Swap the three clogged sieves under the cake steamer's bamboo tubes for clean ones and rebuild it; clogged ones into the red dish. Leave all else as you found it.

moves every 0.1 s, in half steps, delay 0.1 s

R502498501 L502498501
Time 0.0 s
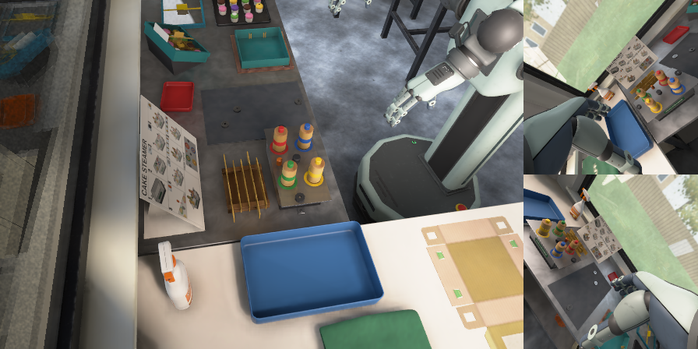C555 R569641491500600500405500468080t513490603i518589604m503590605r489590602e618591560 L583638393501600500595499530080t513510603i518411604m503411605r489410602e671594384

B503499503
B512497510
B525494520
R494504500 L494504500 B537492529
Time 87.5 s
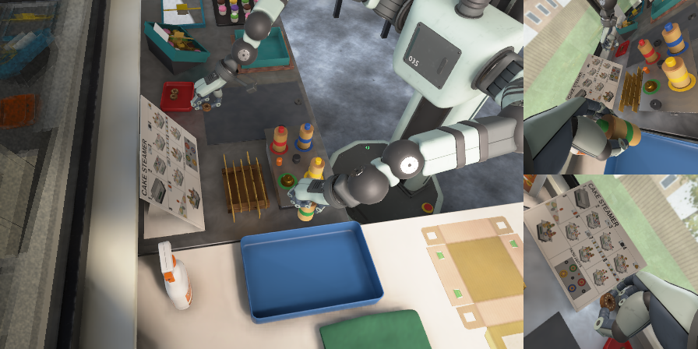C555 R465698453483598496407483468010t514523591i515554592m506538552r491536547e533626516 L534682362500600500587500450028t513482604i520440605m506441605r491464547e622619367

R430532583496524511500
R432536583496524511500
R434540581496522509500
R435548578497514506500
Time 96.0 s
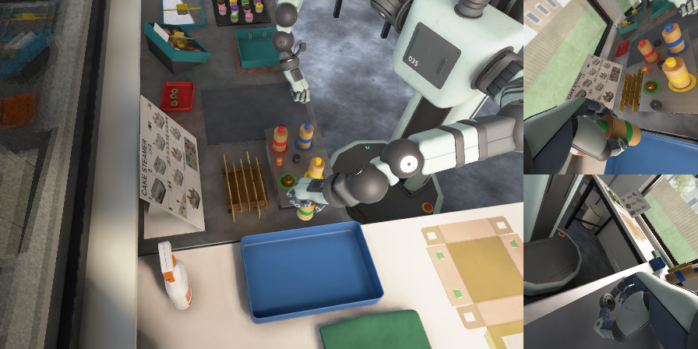C555 R541720487500600500554500416010t514522590i515555591m506537558r492534552e547631558 L534682362500600499587500450028t513481604i519440605m505441605r491464547e622619367

R485416424500506500500i501493497m500500497r500500498
R484422412500522500500r500500498
R482428407500540502500
R483432405500550502500m500500498r500500498
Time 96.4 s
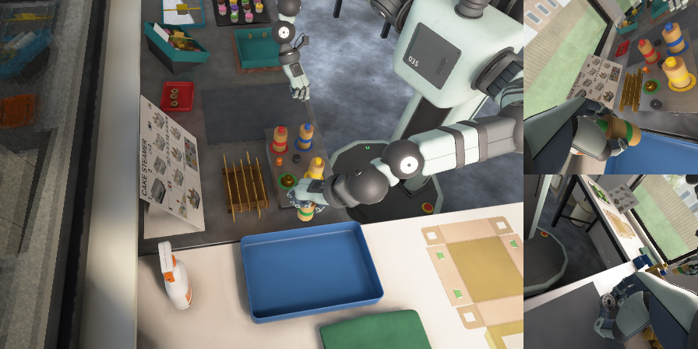C555 R538705471500600500545500411010t514523591i515555591m506537555r492534550e544624551 L534682362500600500587500450028t513481604i519440605m505441605r491464547e622619367

R483436403500552500500
R482442399498550500500
R481448395498550500500m500501499r500501499
R483458391500552500500e489462404
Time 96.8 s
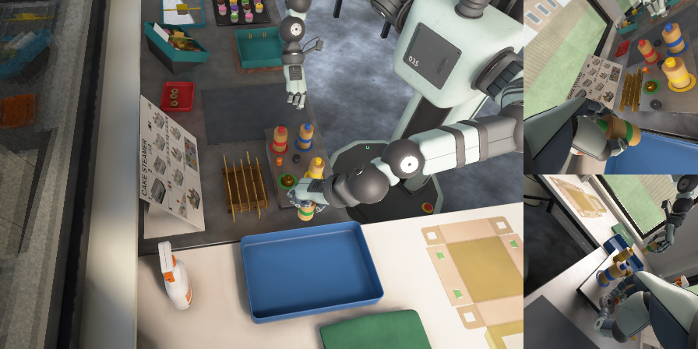C555 R534692450500600500510500400010t514523591i515555591m506537554r492534548e542615539 L534682362500600500587500450028t513481604i519440605m505441605r491464547e622619367

R484464389500552502500e494468391
R484476387498552502500
R486486388498550502500r500501499
R486500386500550500500
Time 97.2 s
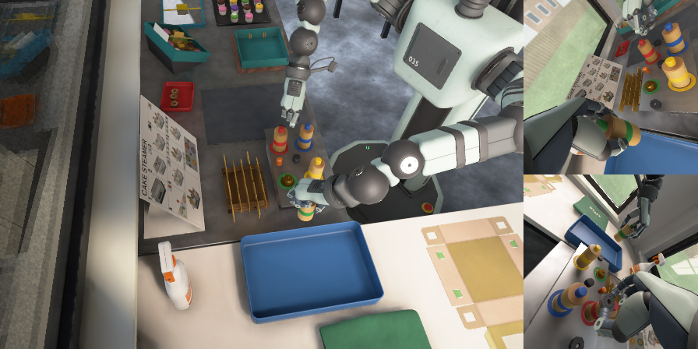C555 R531686426500600500472500404011t514523591i515555591m506538553r492535548e541608517 L534682362500600500587500450028t513481604i519440605m505441605r491464547e622619367

R486514386500552500500
R489536394498552502500
R490552409498548502500
R493560440500540502500
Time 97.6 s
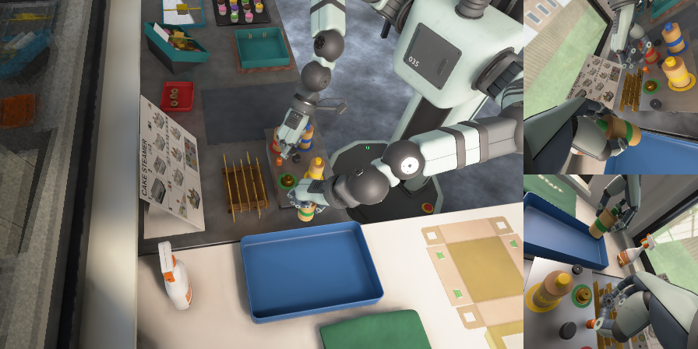C555 R528691402500600500439500421011t514523591i515555591m506538553r492536547e546609487 L534682362500600500587500450028t513481604i519440605m505441605r491464547e622619367

R497560473500530502500 Lt502474491i499515496
R499550494500516502500
R497534504
R499516504
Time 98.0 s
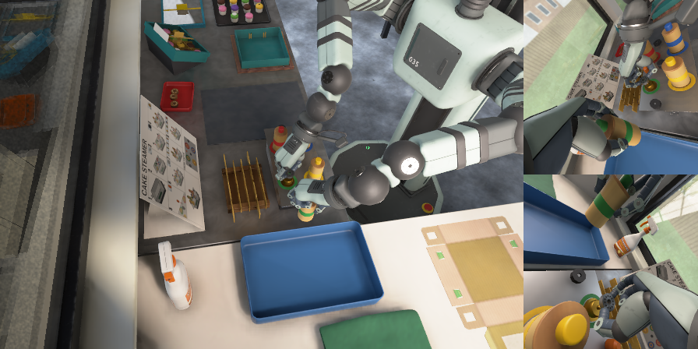C555 R527702396500600500426500433011t514523591i515555591m506538553r492536547e550617472 L534682362500600500587500450028t512481604i520440605m505441605r491464547e622619367

hold
hold
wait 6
R499500504
hold
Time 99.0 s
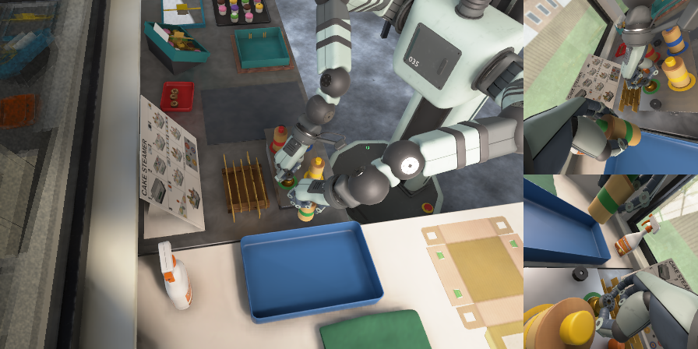C555 R527704396500600500426500433011t514523591i515555591m506538553r492536547e550619472 L534682362500600500587500450028t512481604i520440605m505441605r491464547e622619367

hold
hold
R503498505t501508497i502492496
R503500507
R501502506
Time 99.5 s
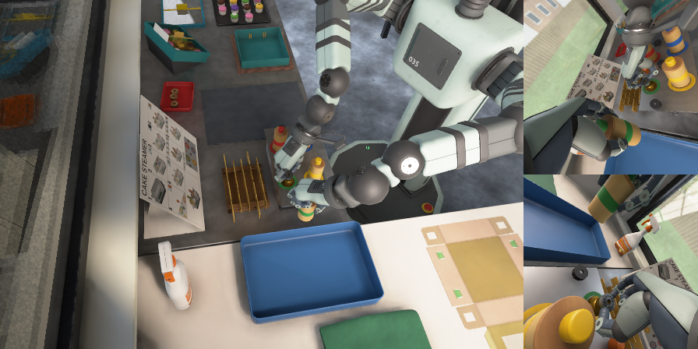C555 R527704396500600500426500433011t514523591i515555591m506538553r492536547e549619472 L534682362500600500587500450028t512481604i520440605m505441605r491464547e622619367

R501506504
R502508502
R502508502
R502506502 Lt504474491
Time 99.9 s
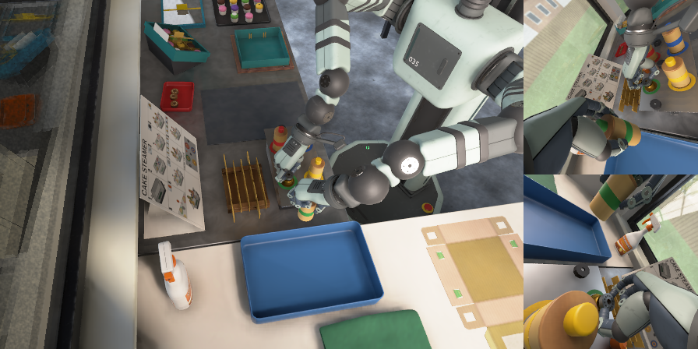C555 R527706397500600500426500433011t514523591i515554591m506538553r492536547e549620472 L534682362500600500587500450028t512481604i520440605m505441605r491464547e622619367

R502504502
R502504502e492514501
R501506504e492514501
hold
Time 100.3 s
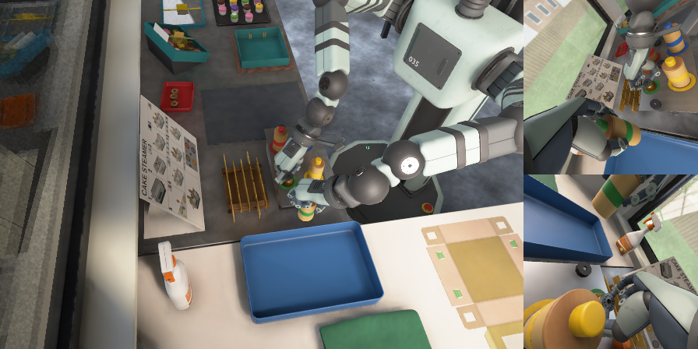C555 R527707397500600500426500433011t514523591i515555591m506538553r492536547e548621472 L534682362500600500587500450028t513481604i520440605m505441605r491464547e622619367

hold
hold
R502502502t500504499i500496499
Rt500499500i500499500
Ri500501500 Li497516495
